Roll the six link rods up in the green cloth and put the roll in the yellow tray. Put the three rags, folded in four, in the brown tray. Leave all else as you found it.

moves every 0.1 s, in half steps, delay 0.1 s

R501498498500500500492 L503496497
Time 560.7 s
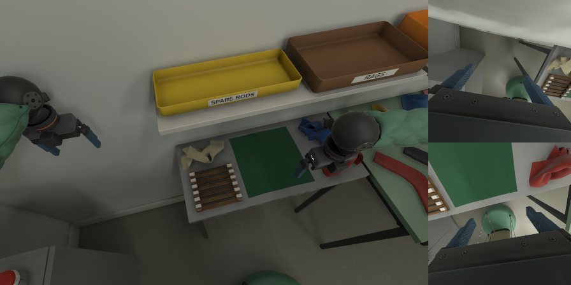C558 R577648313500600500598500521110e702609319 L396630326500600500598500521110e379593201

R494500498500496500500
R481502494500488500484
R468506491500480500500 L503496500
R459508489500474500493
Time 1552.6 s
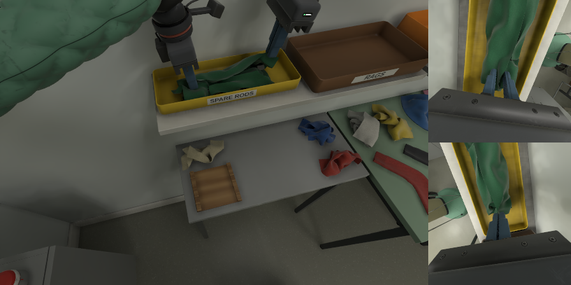C558 R534574356485599500477496597002e663540320 L487585344512599506523503403016e402538241

L504496495502500501493
L505496494
L504496493
L502498494
L502498494
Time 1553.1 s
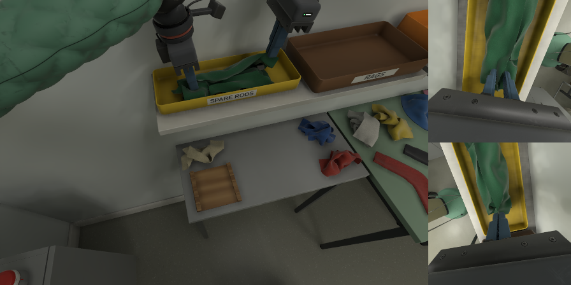C558 R534574356485599500477496597002e663540320 L487585343511599507523504403016e402538241

L505496494
hold
L504496498500500500495
hold
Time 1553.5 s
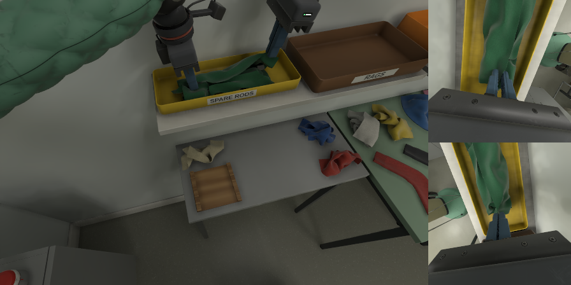C558 R534574356485599500477496597002e663540320 L488585343511599507523504403002e402538240

hold
hold
L503492500
L502488501
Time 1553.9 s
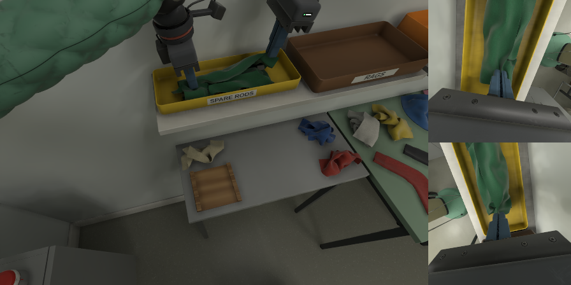C558 R534574356485599500477496597002e663540320 L488584343511599507523504403002e402538241

L502484504
L502482504
L502480504
L502480504
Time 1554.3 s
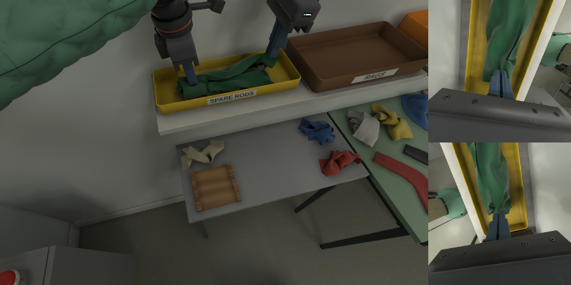C558 R534574356485599500477496597002e663540320 L487582344511599507523504403002e402536241

L502480504
L502482504
L502484504
L500486503
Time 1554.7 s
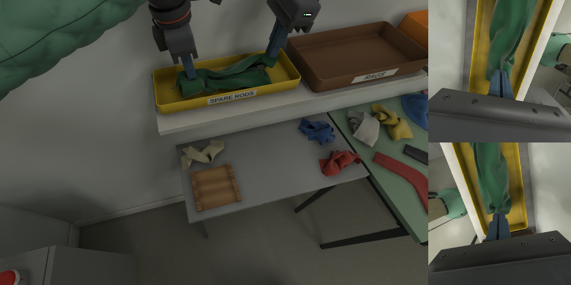C558 R534574356485599500477496597002e663540320 L487579346511599507523504403002e403535242

hold
hold
hold
L504500498
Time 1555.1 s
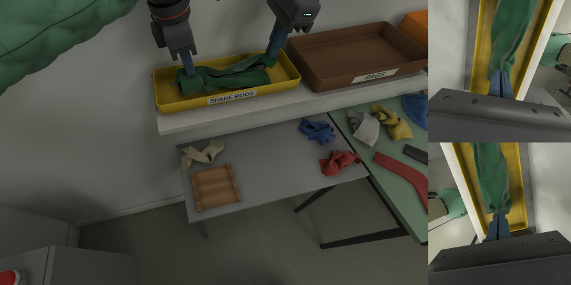C558 R534574356485599500477496597002e663540320 L487578346511599507523504403002e403535242

L504506498
L503510500
L503510500
L504506498
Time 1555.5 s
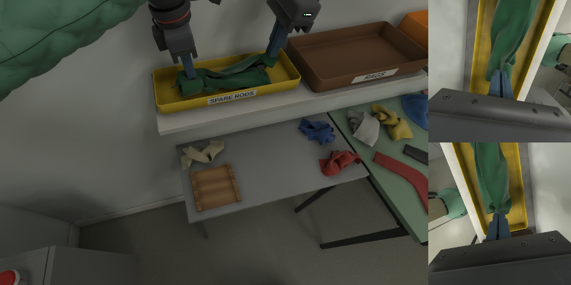C558 R534574356485599500477496597002e663540320 L487580346511599507523504403002e403536242

L504504498500500500506
hold
L503498497500500500510
hold
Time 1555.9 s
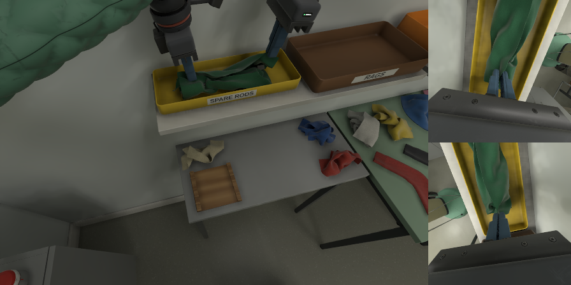C558 R534574356485599500477496597002e663540320 L487581346511599507523504403012e403537242

hold
hold
hold
L503494500e509496513
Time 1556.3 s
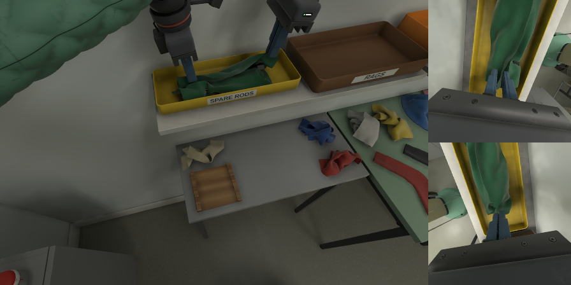C558 R534574356485599500477496597002e663540320 L487581346511599507523504403012e403537242

L501488498500500500504
L501480498
L501478496503500500506
L501474496
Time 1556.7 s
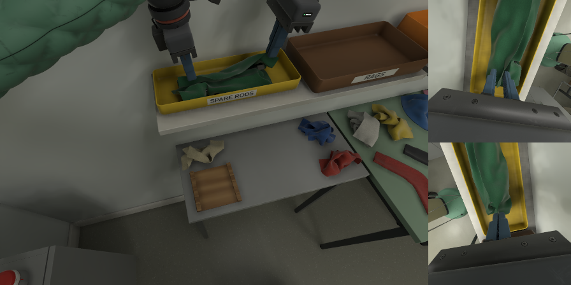C558 R534574356485599500477496597002e663540320 L487579346512599507523504403018e403535242

R503494500 L500472497501500498500
R502492501502500501500 L500472497501500498500
R502490504 L498476499501500498505
R502490504503500500500 L497478497503500497500
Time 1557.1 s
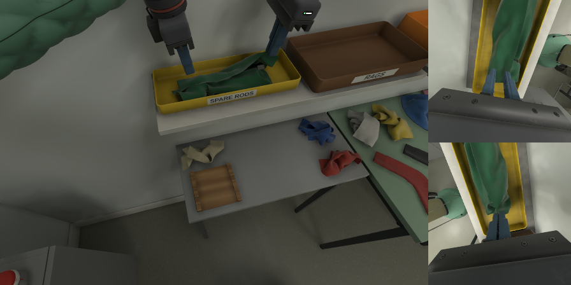C558 R534573357484599501477495597002e662539320 L486574346513599508523505403023e402533241

R502488507504502501500 L496478499503500497504
R500486506 L493480496504500495500
R502486507504500501500 L493480496504500495503
R502488504 L493484496504500495500
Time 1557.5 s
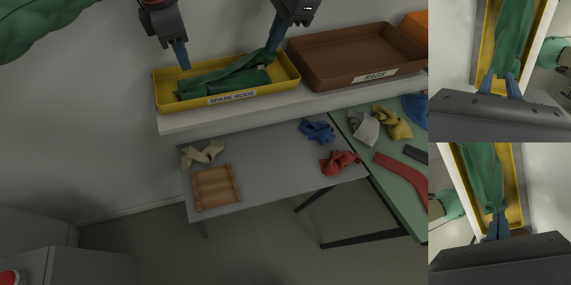C558 R533572358484599503478493597002e662539320 L484571346515598510524507403030e401533240

R502488504 L494486498
R502488504502502501500
hold
R504494501502500501500
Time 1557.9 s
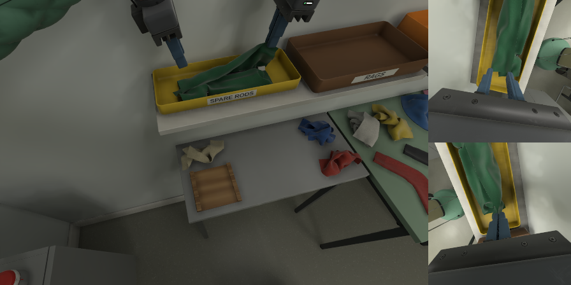C558 R533570360483599505479492597002e662538320 L483569346517598512524507403030e400533238

hold
R503496497
hold
hold
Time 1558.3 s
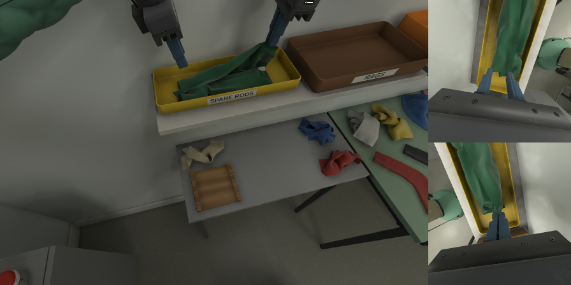C558 R533570360483598505478491597002e662537320 L483569346517598512524507403030e400533238

hold
hold
hold
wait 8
R500498503504500501500 L500498497
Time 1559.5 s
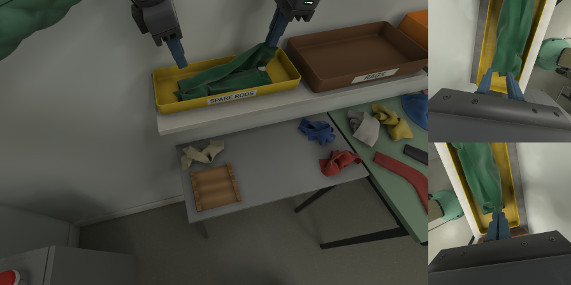C558 R533570360483598505478491597002e662537320 L483569346517598512524507403030e400533238

R499498507509502502500 L498500496
R498498511511502502500 L495502493
R497496513513502503500 L495504493
R495498515515502505500 L495504493
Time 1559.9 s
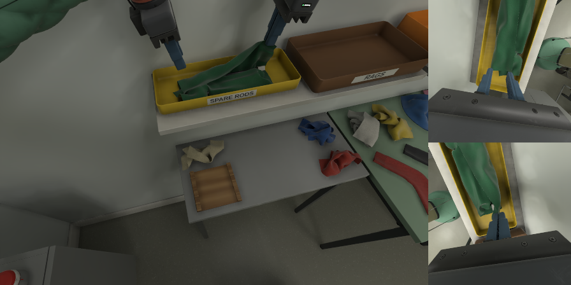C558 R532570362482598511479485597002e662537320 L482570345517598512524507403030e399533237

R497498516515502505500 L494504492502498501497
R498498514515502505500 L494506492
R498498514516502503500 L492506491502500501500
R497502513516502503500 L492506491
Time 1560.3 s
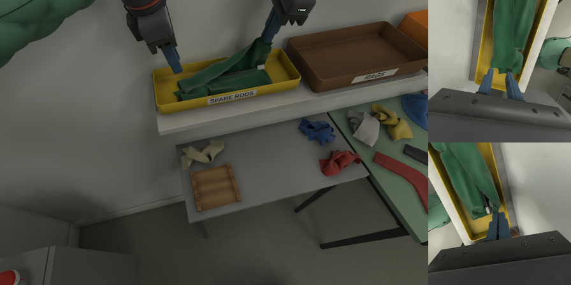C558 R531570365480596521481475595002e663538320 L480572344516598512524508403027e398534235

R496504510515502505500 L491504492502500501500
R496506510515504505500 L492506493
R498508511516504503500 L494506492502500501500
R498510511516502503500 L494504492
